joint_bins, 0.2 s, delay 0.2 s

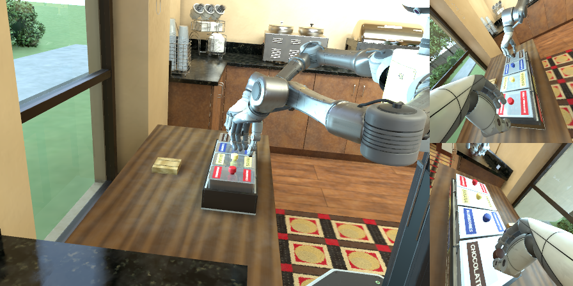R joints 64 71 -83 116 63 -34 25, 623 -227 136, 0 1 -100, 70 71 1, 18, tips 16 33 134, 25 67 135, 7 67 136, -11 60 131. L joints 61 71 -60 125 82 -52 8, 581 182 238, -1 0 -100, -51 86 0, 31, tips 15 -27 134, 25 -75 135, 6 -74 136, -12 -75 131. Torso joints 722. Base. Camera 590 1233 660, 8 -93 -37, -99 -11 7

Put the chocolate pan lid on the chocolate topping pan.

128 128 128 127 128 128 127 6 128 128 128 128 128 128 128 128 128 128 128 128 128 128 128 128 128 128 128 78 128 128 128 128 128 128 128 128 128 128 128 128 128 128 128 128
